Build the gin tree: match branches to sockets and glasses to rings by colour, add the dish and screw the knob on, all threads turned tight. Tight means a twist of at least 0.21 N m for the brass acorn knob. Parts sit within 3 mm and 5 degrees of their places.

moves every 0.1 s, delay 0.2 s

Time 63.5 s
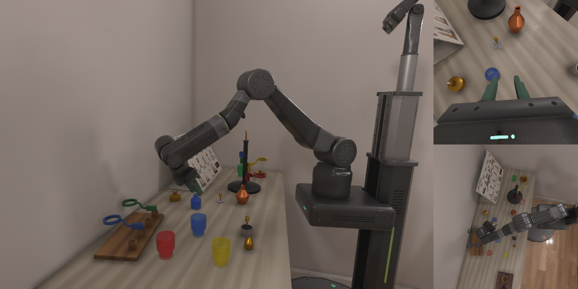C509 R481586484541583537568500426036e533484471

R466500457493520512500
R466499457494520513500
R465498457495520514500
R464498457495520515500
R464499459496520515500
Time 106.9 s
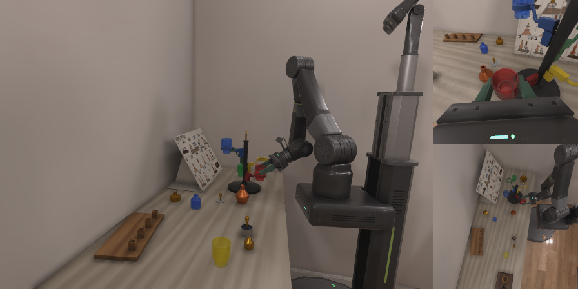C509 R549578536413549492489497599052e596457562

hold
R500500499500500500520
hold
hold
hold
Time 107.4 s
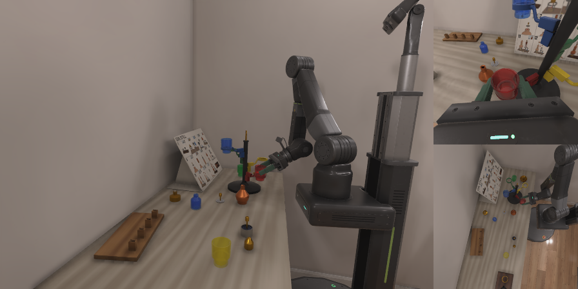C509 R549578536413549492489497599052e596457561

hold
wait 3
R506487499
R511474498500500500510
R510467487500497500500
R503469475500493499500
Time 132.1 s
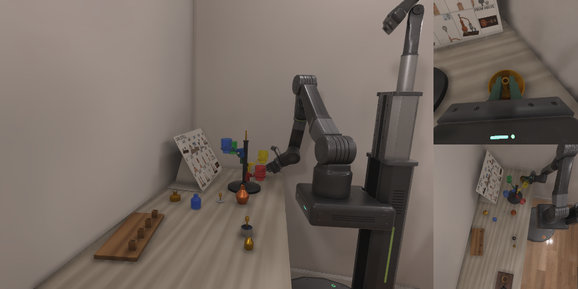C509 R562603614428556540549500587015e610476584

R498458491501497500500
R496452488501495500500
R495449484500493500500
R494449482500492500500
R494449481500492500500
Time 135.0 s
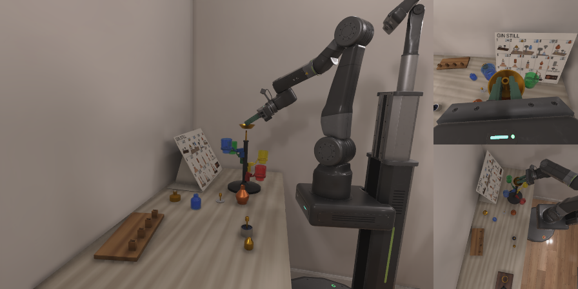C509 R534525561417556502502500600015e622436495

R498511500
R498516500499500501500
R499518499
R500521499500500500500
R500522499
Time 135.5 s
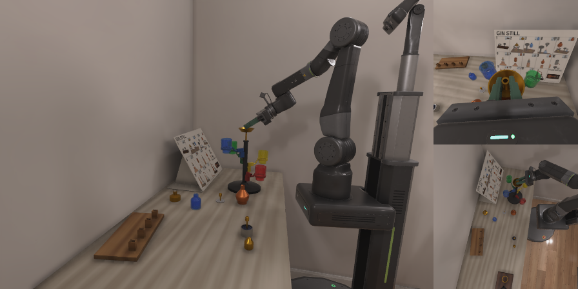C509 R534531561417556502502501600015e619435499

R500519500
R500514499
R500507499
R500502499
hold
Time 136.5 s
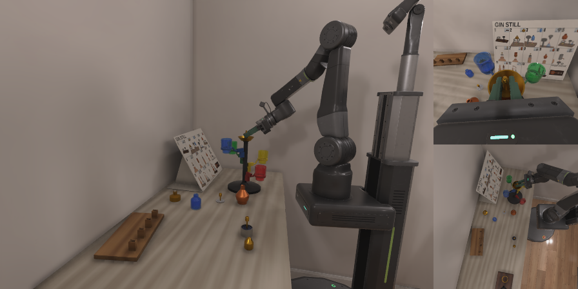C509 R534540561417556502503500600015e614436507

R500500500500500500500
hold
hold
hold
R506487499
R512475496500499500518
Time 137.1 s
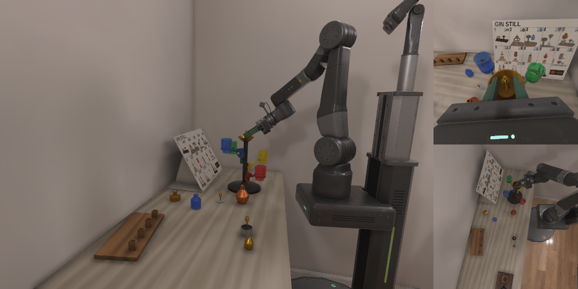C509 R534541561417556502503500600032e613436507

R515474481500492499500
R515480465500485498500
R511490453501480497500
R507500445501476497500
R505507443501474497500
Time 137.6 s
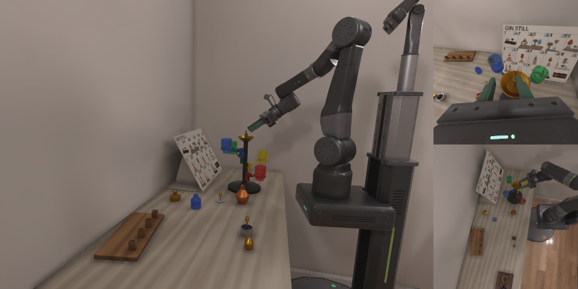C509 R539532556418557495494500600044e622436495

R505510443501474496500
R504511443502474496500
R505512444503474496500
R505513445503474496500
R505515445504474496500
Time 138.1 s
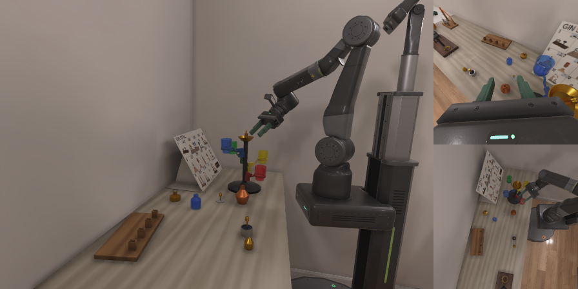C509 R542534523434563459447500585050e627436492

R504517446505474496500
R504518448506474496500
R504519449507474496500
R503521450508475496500
R501523452509475497500
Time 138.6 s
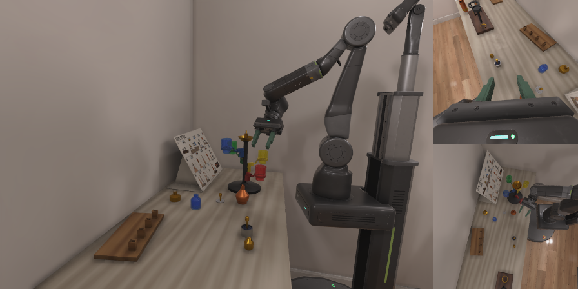C509 R543542493465572440413499550050e626436498

R499526454510474498500
R498528455511474499500
R496530457512474500500
R494532460512475502500
R492533463512475503500
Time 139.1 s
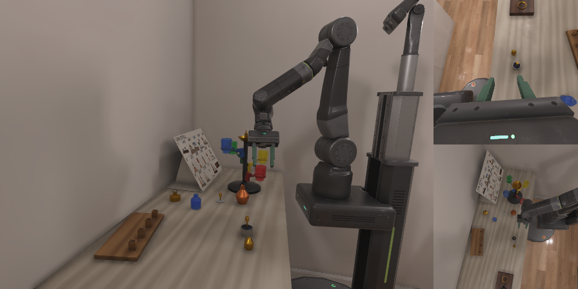C509 R543555468498584446400500504050e607436498

R490534465513475505500
R489535466513476506500
R488535467513476507500
R486535469512476509500
R485535469511477510500
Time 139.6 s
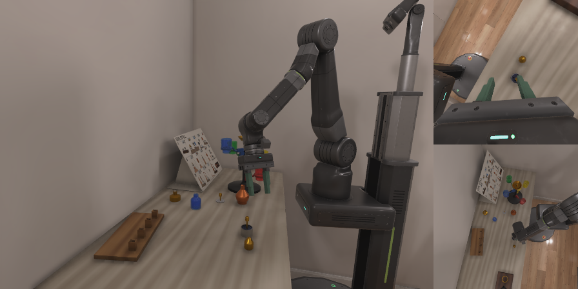C509 R537574447513595473410500457050e583443479

R486533470510478511500
R488526476507482509500
R492518484505488507500
R496509493502494504500
R499502498
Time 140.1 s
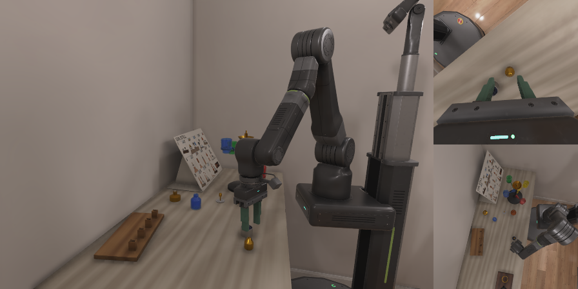C509 R529592431504600498436500423050e573456455

hold
hold
hold
hold
R501499502
R502499503
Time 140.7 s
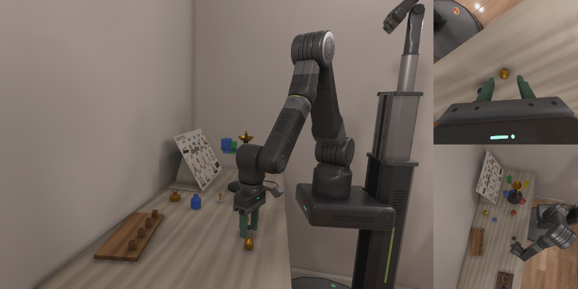C509 R528595429500600500440500420050e572458452

hold
hold
R500499500
hold
R500506501
R500519502
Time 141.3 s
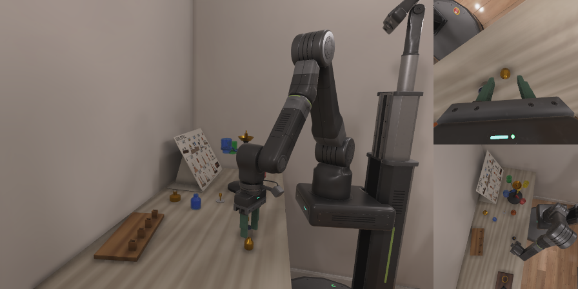C509 R528595429500600500440500420050e572458452

R500527502500499501500
R500527502
R501519502500500500500
R501508501
hold
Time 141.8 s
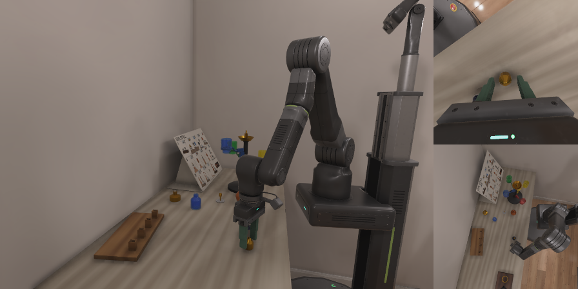C509 R528605429500600500441500419050e567464447

hold
R500499501500500500460
R500499501500500500460
R501499501500500500460
hold
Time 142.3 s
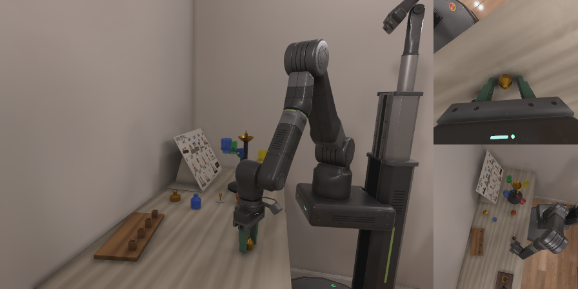C509 R528607430500600500441500420050e566466446

R501499501500500500460
R500499501500500500473
hold
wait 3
R502485501500498500500
R503470503500494500500
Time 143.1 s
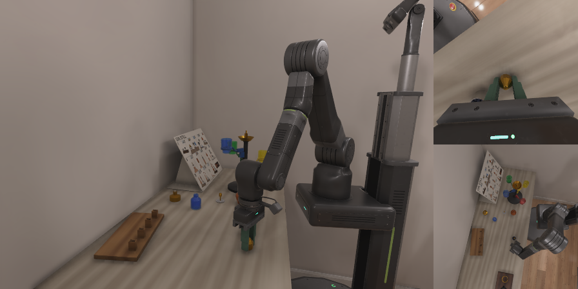C509 R528607430500600500441500420026e566466446

R507458509500484500500
R510452514500473500500
R513450518500466500500
R514451521500463500500
R512453527500462500500
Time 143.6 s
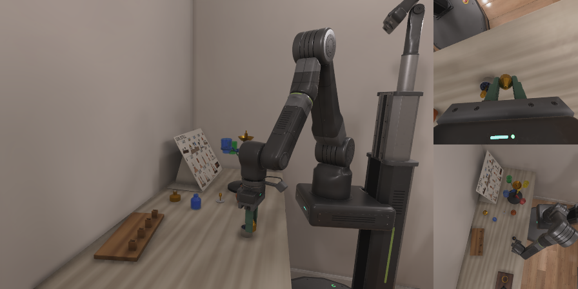C509 R530590433500600500462500408026e576454456

R510457533500463500500
R507462538500464500500
R505465543501466500500
R503469547501468500500
R502473549501470500500
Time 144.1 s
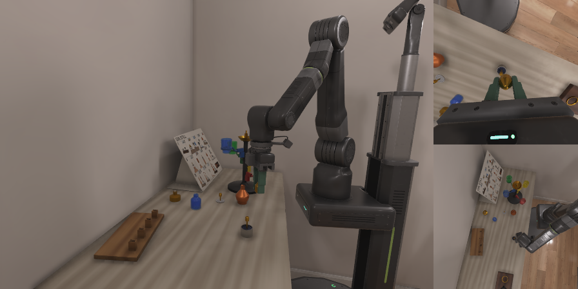C509 R537566448500600499531499405026e594441478

R501476551501471500500
R499478551501472500500
R498479552501473500500
R498480552501473500500
R498481553501473500500
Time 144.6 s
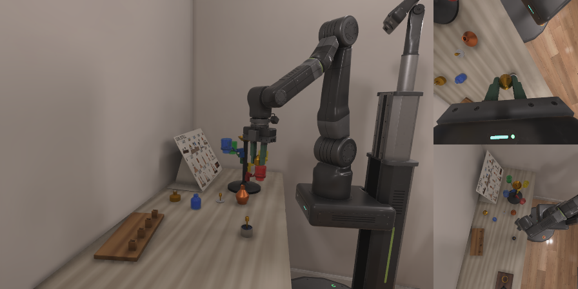C509 R538551475500600499578500437026e609436495

R497482553501474500500
R497482553501474500500
R496483553501474500500
R496484554501474500500
R496485554501475500500
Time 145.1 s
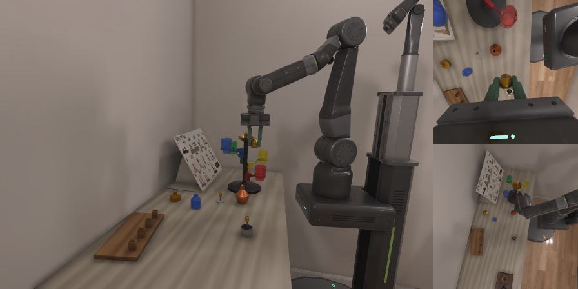C509 R538541504500600499599500484026e618435500

R495486554501475500500
R495487554501475501500
R496487553501476500500
R496488552501476500500
R495491550501477500500
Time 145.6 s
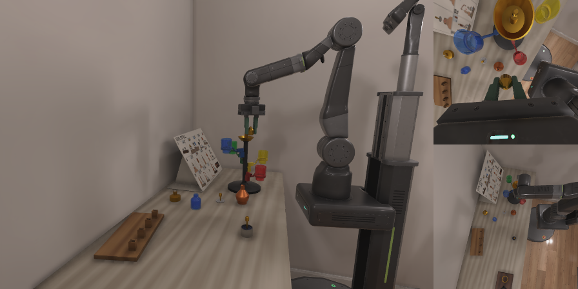C509 R538533533500600499595501532026e615435501

R496494546501479500500
R497499537501483500500
R497503526500488500500
R498503513
R500501503501499500500
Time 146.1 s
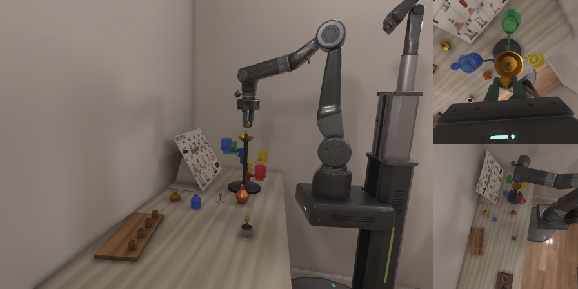C509 R537529558500600500574500567026e606436506

hold
R500499499
hold
R500502499500497500500
R500505498500494500500
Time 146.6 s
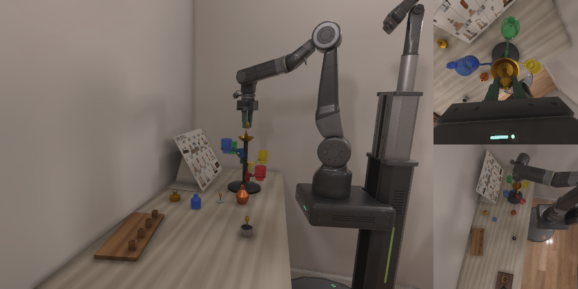C509 R536529561500600500571500570026e604437508

R500507498500495500500
R500507498
R500507499500499501500
R500507499
R500506499
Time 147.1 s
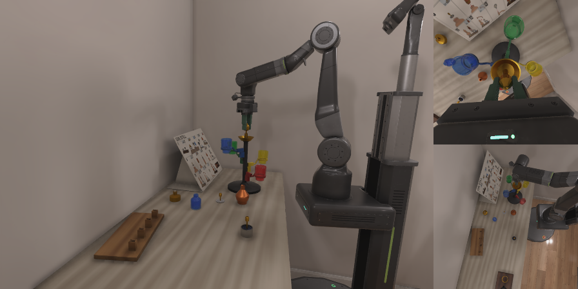C509 R536533561500600500566500575026e603437508

hold
hold
R499500499500525500500
R499500499500549500500
R500500499500557500500
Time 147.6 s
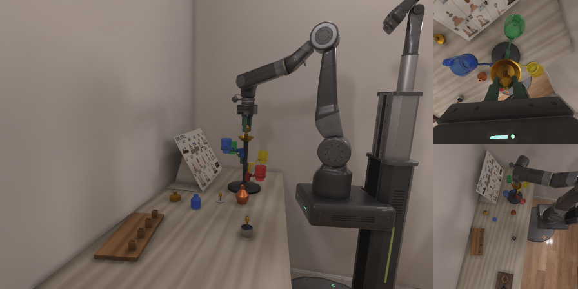C509 R536534561500600500566500575026e602437509

R500500499500558500500
R500500500500558500500
R500500500500558500500
R501500500500558500500
R501500499500558500500
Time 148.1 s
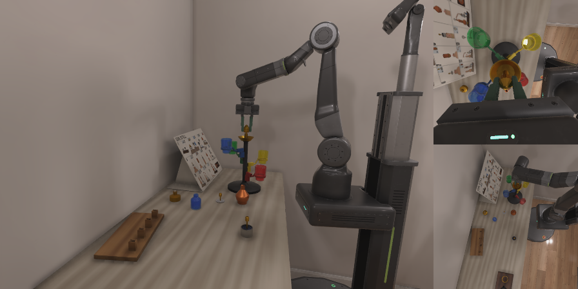C509 R536534561500600500598500482026e602437509

R501500499500558500500
R502500499500558501500
R502500499500558501500
R502500499499559500500
R502500498499559500500
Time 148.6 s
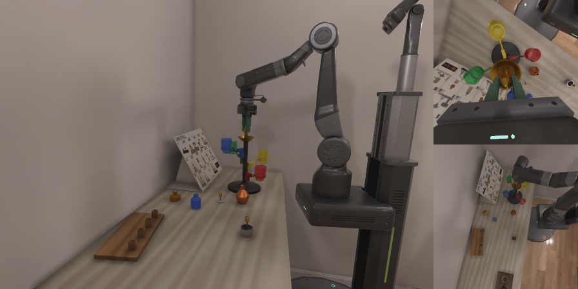C509 R536535561500600500528500404026e602437509

R502500498499558500500
R502500498499558500500
R502500497499558500500
R502500497499558500500
R501500497499558500500
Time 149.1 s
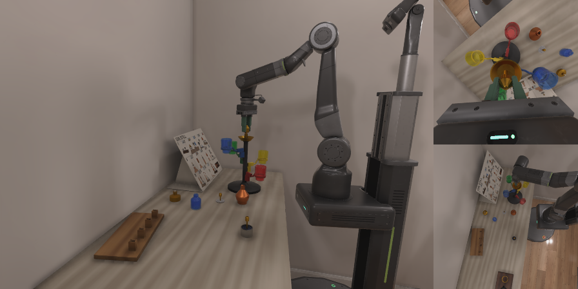C509 R536535562500600501426500432026e602437509

R501500497499558501500
R501500497499558501500
R500500497499558501500
R500500497500558501500
R500500497500558501500
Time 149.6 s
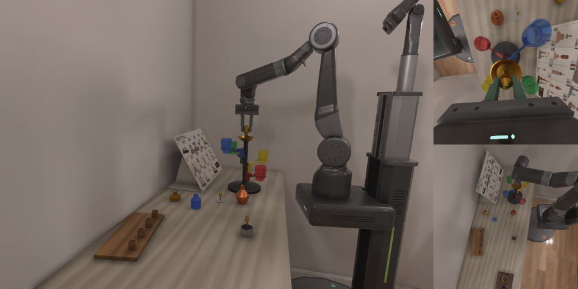C509 R536535562500600500407500535026e602437509

R500500497500558501500
R499500497500558501500
R499500498500554501510
R499500498500533501500
R499500498500511501500
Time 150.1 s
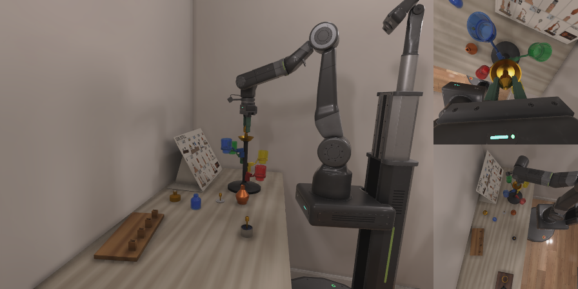C509 R536535561500600500490500600026e602437509

hold
hold
hold
R500500500500496500500
R501500500500476500500
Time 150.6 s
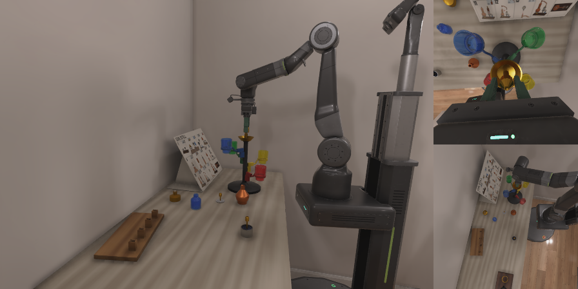C509 R536535561500600500520500598036e602437509

R501500499500454500500
R501499499500444500500
R500499499500442500500
R500499500500442500500
R500500500500442500500
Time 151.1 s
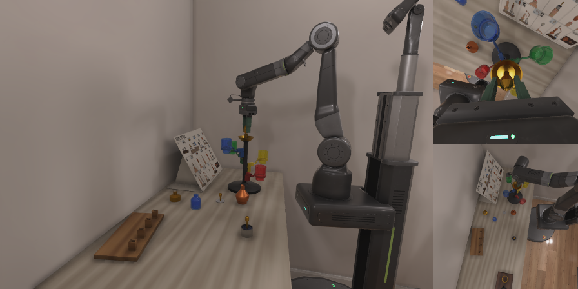C509 R536535561500600500462500593036e602437509

R501500500500442500500
R501500499500442500500
R500499499500442500500
R500499499500442500500
R501500500500442500500
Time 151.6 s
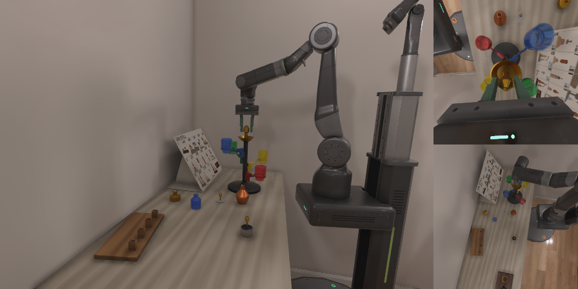C509 R536535561500600500400500508036e602437509

R501500500500442500500
R500500499500442500500
R500500499500442500500
R501499499500442501500
R501499500500442501500
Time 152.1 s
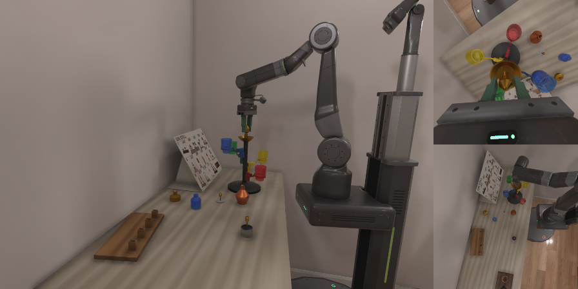C509 R536535561500600500449500414036e602437509

R501499500501442500500
R500500499501442500500
R500500499500442500500
R500500500500442500500
R500499500501442500500
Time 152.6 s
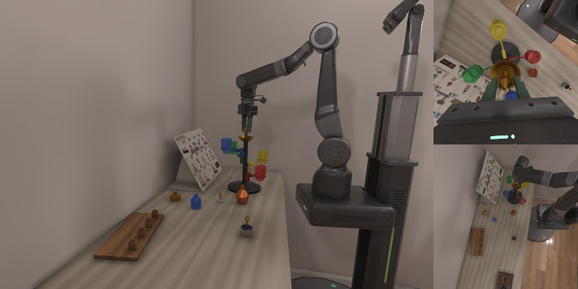C509 R536535561500600500554500416036e602437509

R501499499501442500500
R501500499500442500500
R501500499500442500500
R500499500500442500500
R500499499500446500463
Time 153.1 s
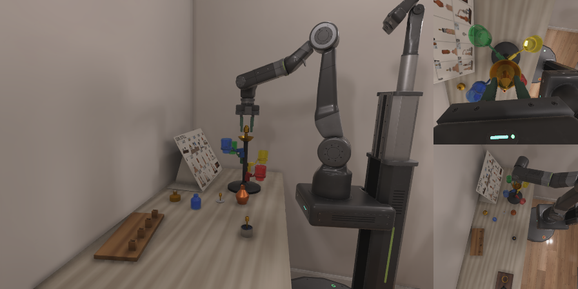C509 R536535561500600500599500511036e602437509

R500500499500467500500
R501500499500489500500
R500500499
hold
hold
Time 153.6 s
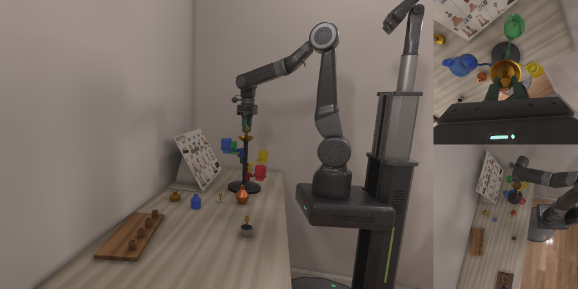C509 R536535561500600500566500575026e602437509

R500500499500525501500
R500500499500549501500
R500500499500557500500
R500500499500558500500
R500500499500558500500
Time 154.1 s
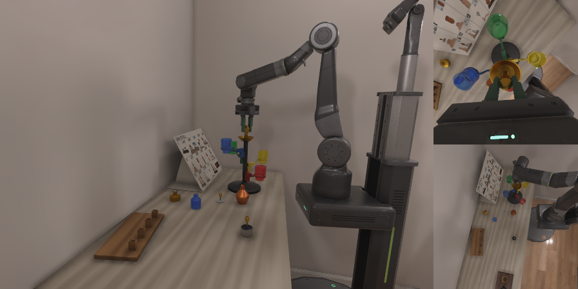C509 R536535561500600500593500537026e602437509

R500500499500558500500
R501500499500558500500
R501500499500558500500
R501500499500558500500
R501500499500558500500
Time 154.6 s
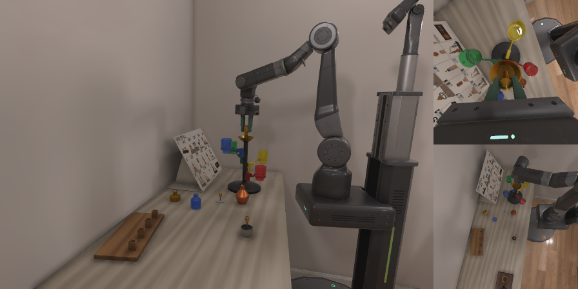C509 R536535561500600500574500433026e602437509

R501500499500558500500
R501500498500558500500
R501500498500558500500
R501500498500558501500
R501500498500558500500
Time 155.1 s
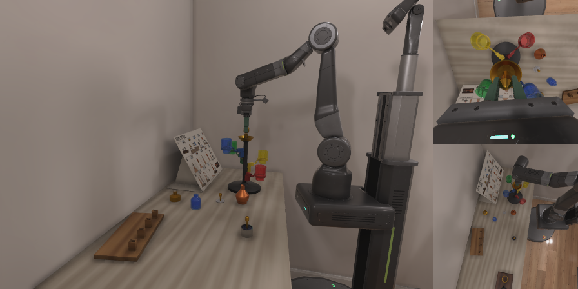C509 R536535561500600500474500404026e601437509

R501500498500558500500
R501500498500558500500
R501500497499558500500
R501500497499558501500
R501500497500558500500
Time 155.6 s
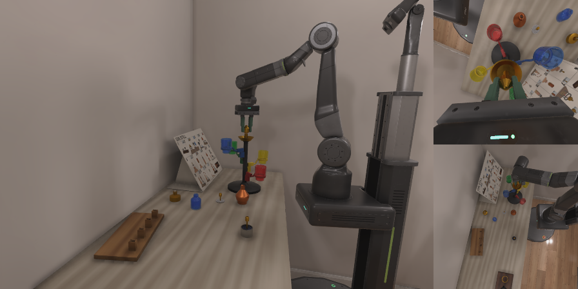C509 R536535561500600500402500480026e601437509

R500500497500558500500
R500500497500558501500
R500500497500558501500
R500500497500558501500
R500500498500558501500
